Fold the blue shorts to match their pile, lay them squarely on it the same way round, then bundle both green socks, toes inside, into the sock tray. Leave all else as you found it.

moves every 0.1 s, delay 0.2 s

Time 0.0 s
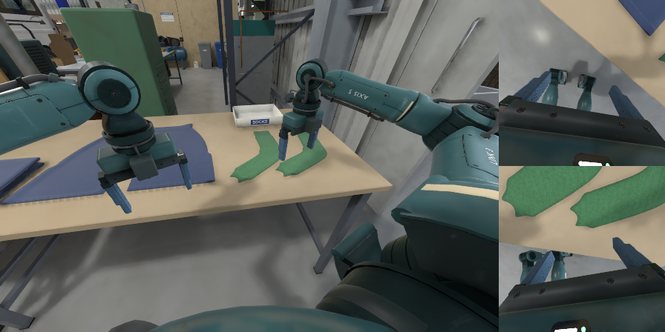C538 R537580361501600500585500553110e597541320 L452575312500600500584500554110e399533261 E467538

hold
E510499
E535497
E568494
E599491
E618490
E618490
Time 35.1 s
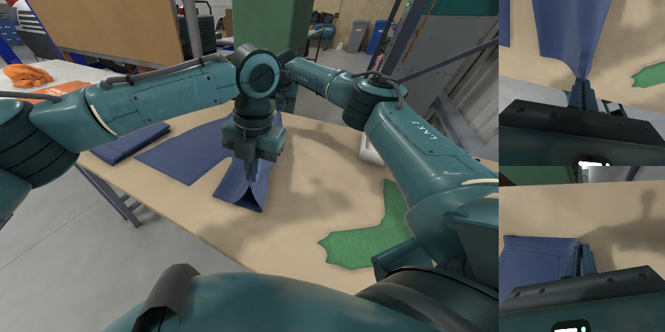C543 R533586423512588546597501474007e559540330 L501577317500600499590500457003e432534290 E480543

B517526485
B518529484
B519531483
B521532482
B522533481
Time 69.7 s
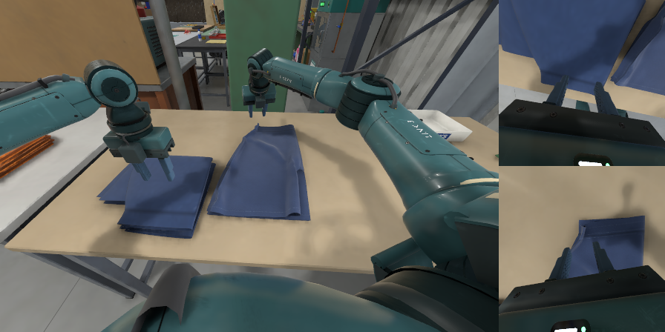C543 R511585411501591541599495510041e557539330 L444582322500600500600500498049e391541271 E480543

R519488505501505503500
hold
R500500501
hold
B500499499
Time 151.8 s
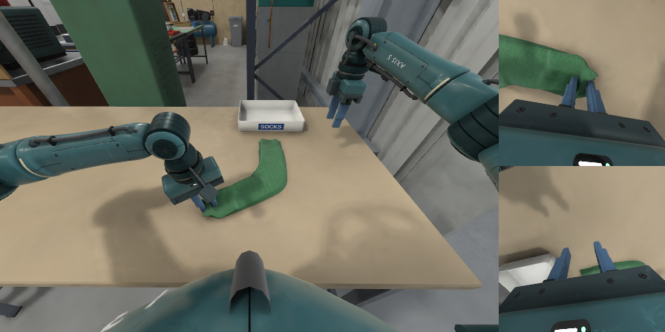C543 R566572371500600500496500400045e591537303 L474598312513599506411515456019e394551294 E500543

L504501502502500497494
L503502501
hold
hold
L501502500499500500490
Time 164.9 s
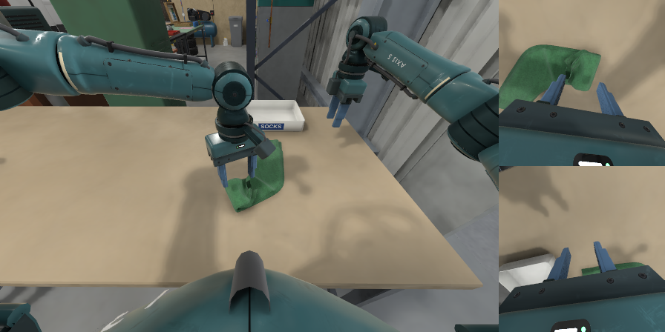C543 R566572371500600500496500400045e590537303 L492584321501600500410501456055e421516303 E500543

L492517493501501497500
L492517494e489505498
L495516496500500499500
L499514499
L500512499
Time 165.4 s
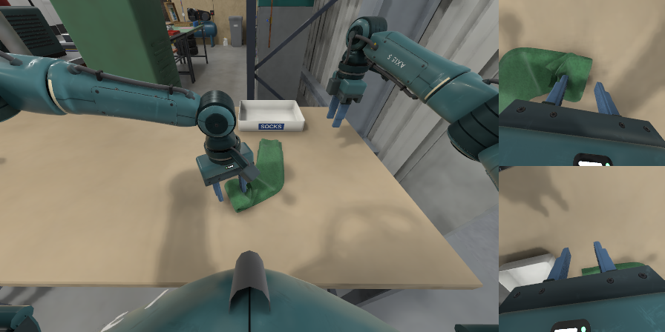C543 R566572371500600500496500400045e591537303 L488593318505600502410505457050e415520302 E500543

L500509500
L500507500
L499507500
hold
L500506499499500501494
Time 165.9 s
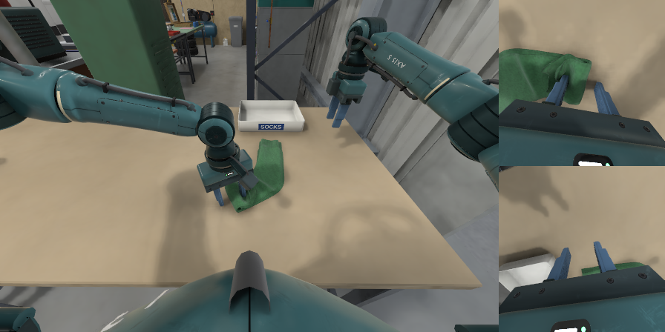C543 R566572371500600500496500400045e591537303 L488597318506600503410506457050e414523303 E500543

L501506500
L501507500499500501492
L501506500
L501506500499500501493
L502507501500500500500
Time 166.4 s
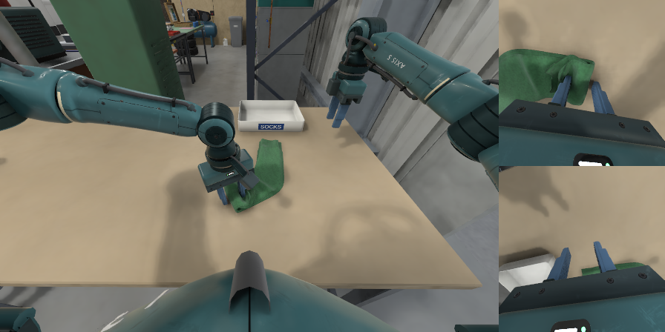C543 R566572371500600500496500400045e591537303 L489597318507600503410508457039e414523303 E500543

L501507501500500500493
L502506501
L502506501499500500490
L502507501500500499490
L501507500500500500491
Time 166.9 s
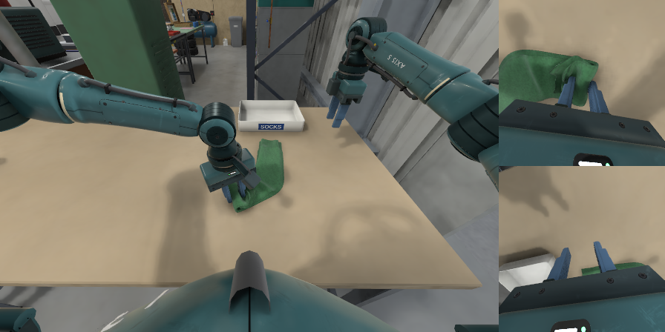C543 R566572371500600500496500400045e591537303 L491597319509600504410510457023e415523304 E500543

L502507501499500500491
L503507501499500501494
L502507501499500501495
L501507500499500501495
hold
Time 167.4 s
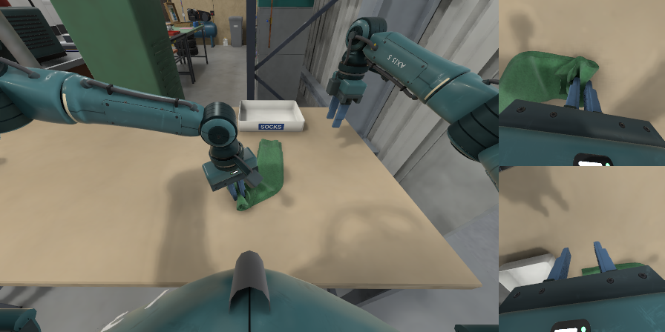C543 R566572371500600500496500400045e591537303 L492597320511599505410512458009e415524304 E500543

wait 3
L501498501496499500500
L502489502492499499500
L503485504490498499500e502498500
L503484505491497499500
L504484507491496499500
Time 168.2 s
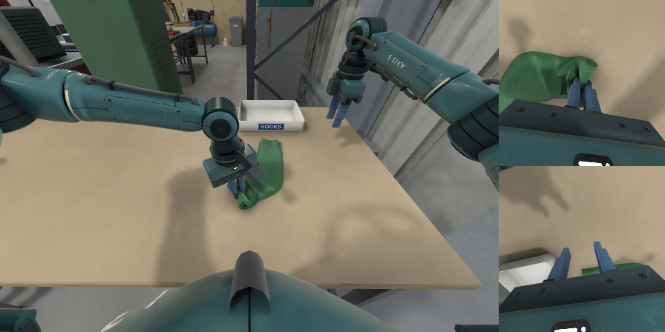C543 R566572371500600500496500400045e591537303 L493595320511599500411510456008e415524304 E500543

L506485508491495499500
L506487509491493499500
L507488509492492499500
L507489510492491499500
L508490511493490499500
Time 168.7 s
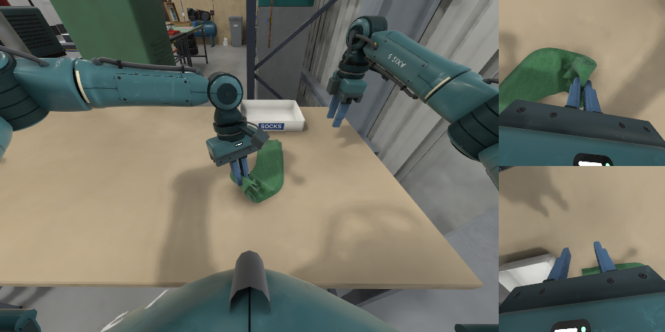C543 R566572371500600500496500400045e590537303 L495586324514598484415504448008e419524305 E500543

L509491513493490499500
L509493513494489499500
L509495513495488499500e511499503
L509496513495488500500
L510497514496488500500
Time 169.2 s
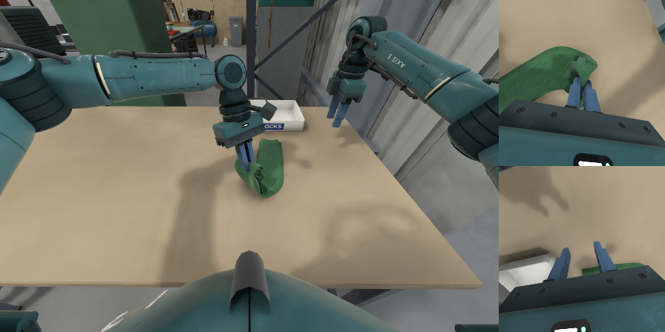C543 R566572371500600500496500400045e590537303 L499581330520595474426497433008e424525307 E500543

L510498514496487500500
L510499514497487501500
L510501514497487501500
L510503513497488502500
L509504513498488502500
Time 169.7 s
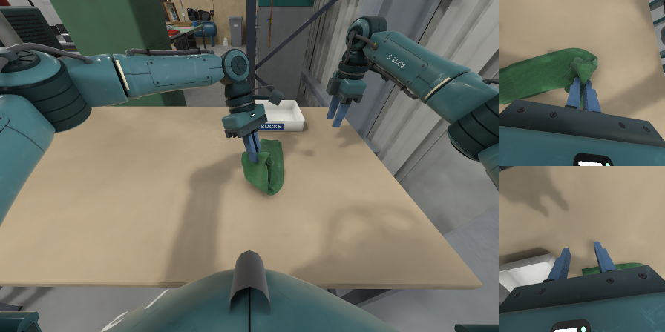C543 R566572371500600500496500400045e591537303 L505580337526593472443491418008e430526308 E500543

L509505513498488503500
L508505512498489503500
L506504507499494502500
L502501503500498501500
hold
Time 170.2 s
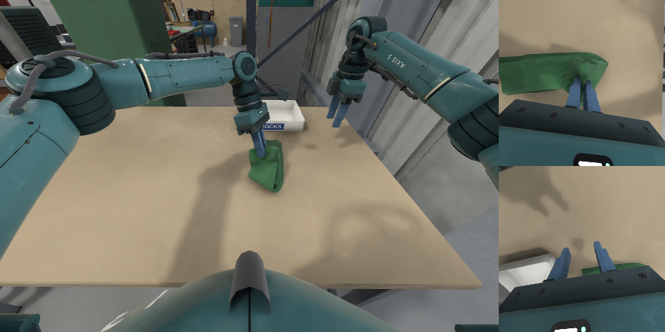C543 R566572371500600500496500400045e591537303 L510582344528592473462485409008e438528310 E500543

hold
hold
hold
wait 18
L501504501499499502500e506499500
L503507501498498503500e510500500
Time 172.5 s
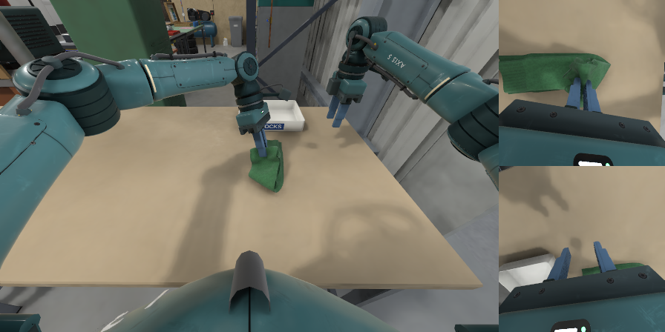C543 R566572371500600500496500400045e591537303 L510582345527593474464485408008e439528310 E500543

L504508502498497504500
L503508502498497504500
L502509502498497504500
L503509503498497503500
L503509503498498503500
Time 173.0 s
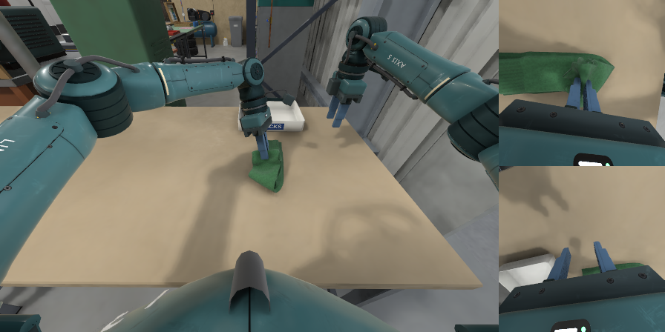C543 R566572371500600500496500400045e591537303 L511586346523593472468480407008e444529310 E500543

L503508503498498504500
L503508503498497504500
L502508504498497504500
L502508504498497504500
L503507504498498504500
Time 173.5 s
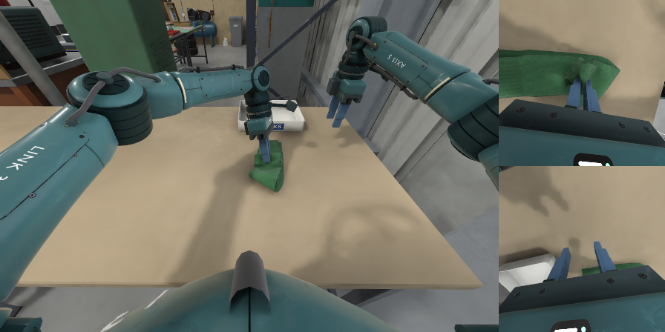C543 R566572371500600500496500400045e591537303 L513590347518593469474474407008e451533310 E500543

L503507505498498504500
L503507506498497504500
L503506508498497504500
L503505507498498503500
L502503504499499502500
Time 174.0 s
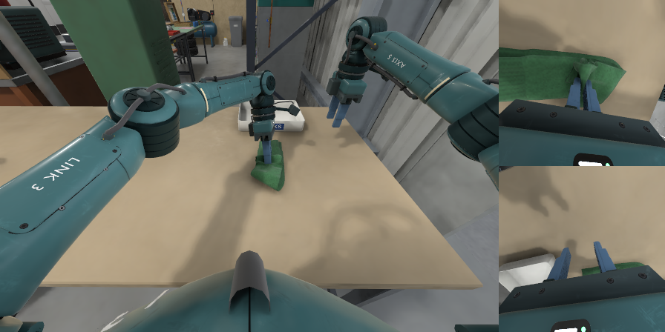C543 R566572371500600500496500400045e591537303 L514594350513593466480469407008e461538309 E500543

hold
hold
hold
L500501501500500500510
L500501501500500500508
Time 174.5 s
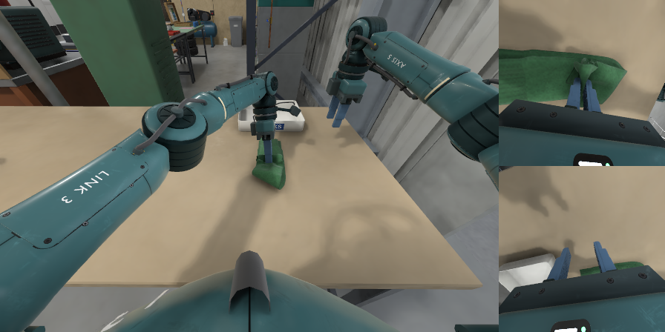C543 R566572371500600500496500400045e591537303 L515594352511593465482467407008e472542306 E500543

hold
L500500500
L500500500500500500508
hold
L500500500
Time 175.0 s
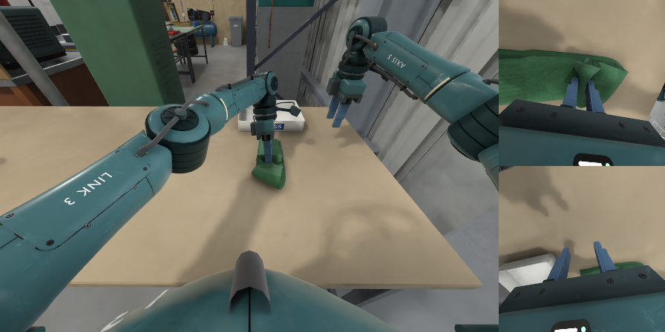C543 R566572371500600500496500400045e591537303 L515594352511593465482467407017e473542305 E500543

hold
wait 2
L500499500
L500494501
L499489503
L500487504503498500500e488486504
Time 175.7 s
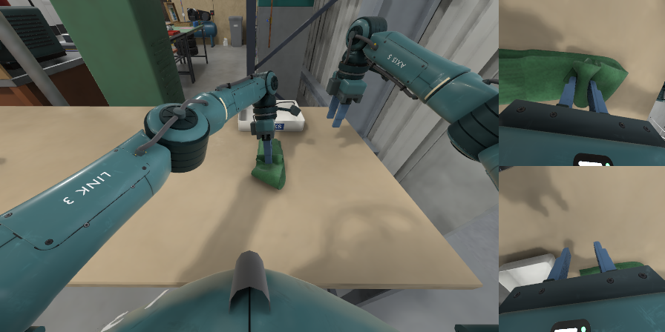C543 R566572371500600500496500400045e591537303 L515594352511593465482467407024e473542305 E500543

L500487504505497499500e466475511
L498485502507496499500e461470511
L498482500508497500500
L495480498509498501503
L488478495509499501500
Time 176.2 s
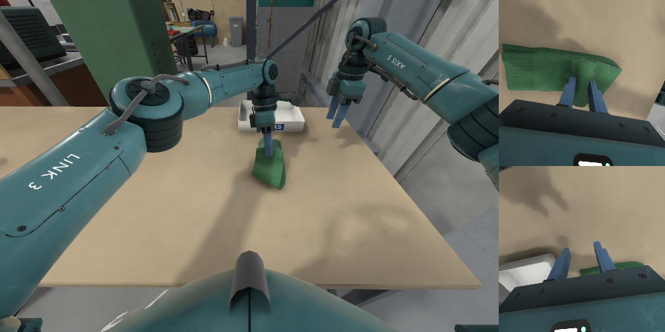C543 R566573371500600500496500400045e591537303 L515587353513595473486475404024e464534308 E500543

L479480491508499500503
L471487487506499500500e455472495
L466494485504500501504
L463497484503500501500
L463497484503500501504
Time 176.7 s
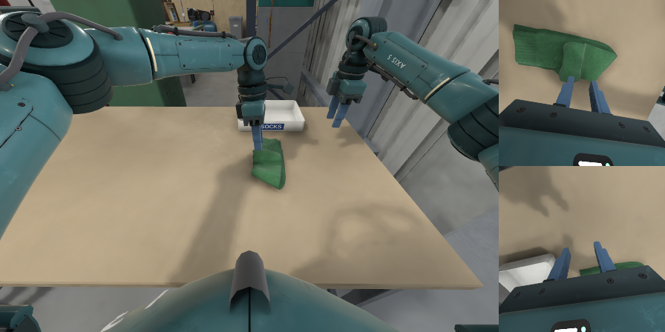C543 R566572371500600500496500400045e591537303 L504577349512598488489489401033e444518307 E500543

L463496484503500501500e460486486
L463496485503500501504e461487484
L463496485503499501500e462490482
L462496485503499501503e463493481
L463496485504500501500e464494479
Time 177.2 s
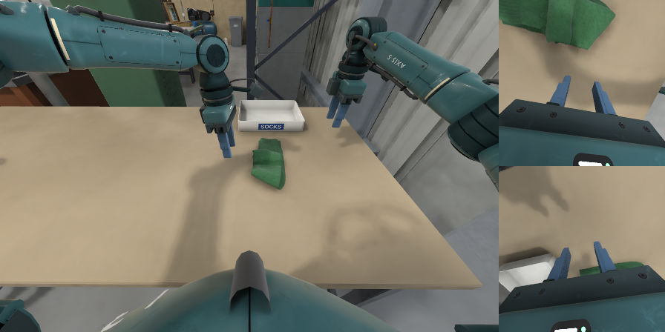C543 R566572371500600500496500400045e591537303 L484576340511599494489495401042e421511301 E500543

L467496487503500501500e469496480
L481498492
hold
hold
L501500500500500500500
